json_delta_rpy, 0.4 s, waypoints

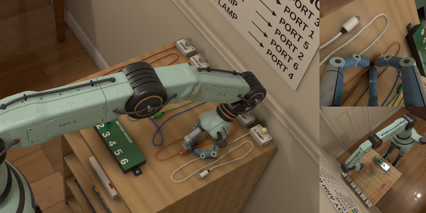R 520 -99 8, -57 3 -82, -36 89 28, 15, tips 0 -16 133, 13 7 133, -13 9 133. Base. Camera -89 -635 1249, 39 46 -80, 84 -53 11

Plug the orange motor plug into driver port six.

{"arm": {"position": {"x": -2.5, "y": 2.2, "z": -2.3}, "rotation": {"roll": 0.4, "pitch": 0.4, "yaw": 0.0}, "grip": 0.03, "thumb": {"thumb_x": 0.0, "thumb_y": 7.2, "thumb_z": 0.3}, "index": {"index_x": -1.4, "index_y": -0.9, "index_z": -0.8}, "middle": {"middle_x": 6.2, "middle_y": -5.3, "middle_z": 0.1}}, "base": {"forward": -0.3, "left": -0.2, "turn_left": 0.0}}
